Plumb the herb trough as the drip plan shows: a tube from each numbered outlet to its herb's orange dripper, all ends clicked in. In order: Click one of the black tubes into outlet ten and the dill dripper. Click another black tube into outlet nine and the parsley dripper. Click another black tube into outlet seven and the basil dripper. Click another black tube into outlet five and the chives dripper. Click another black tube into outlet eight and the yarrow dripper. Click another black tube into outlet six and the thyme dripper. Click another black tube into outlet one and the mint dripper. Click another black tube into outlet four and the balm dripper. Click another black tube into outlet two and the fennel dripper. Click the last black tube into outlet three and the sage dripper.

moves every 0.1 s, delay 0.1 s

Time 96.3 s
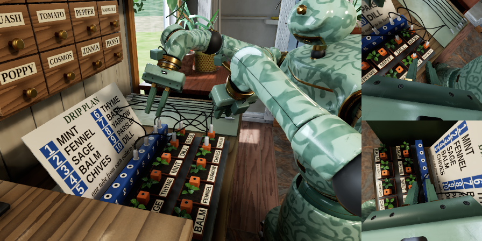C525 R482568408468583455406476522021e530533498 L530570410485579559594494532022e564549312

R509495501 L506495499
R503498500
L501499500
hold
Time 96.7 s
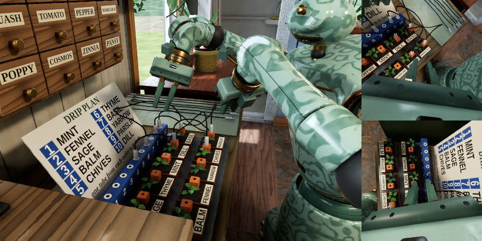C525 R487565408468585458405472516021e531530498 L533567409485580558594493533022e564547312

hold
B502496497
B505488491
B508481485
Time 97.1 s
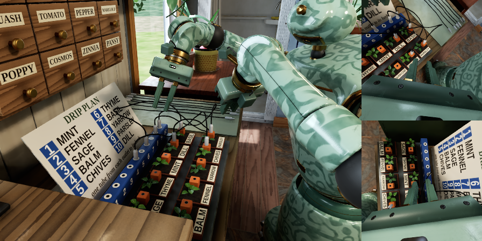C525 R486565409468585458405472516021e531530499 L533567409486580558594493533022e564547313

R500499503500500500500 B511475480
R501499501 B513470477
B514466474
B514464472
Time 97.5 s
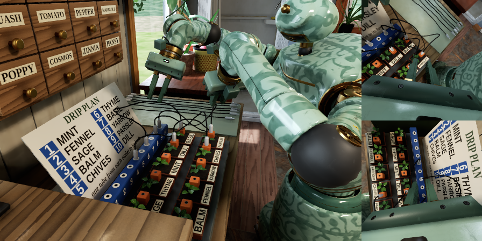C525 R480565428466585460406472521021e530530514 L526567426489580559596493528022e552547328

B515464472
B514467475
B512471478
B510476482
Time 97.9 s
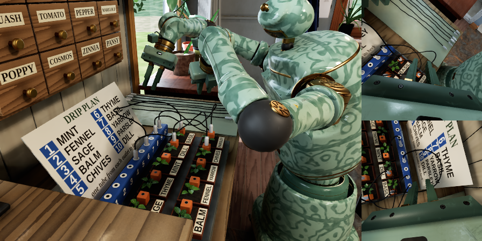C525 R473565456463585463408473529021e529530538 L519567450494580559598493520022e537547350

B507483487
B504491493
hold
hold
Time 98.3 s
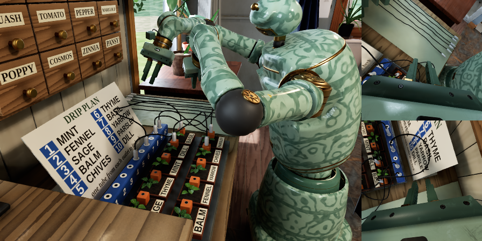C525 R470565471461585464409473532021e530530550 L516567463496581559598493516022e530547362

hold
hold
hold
hold
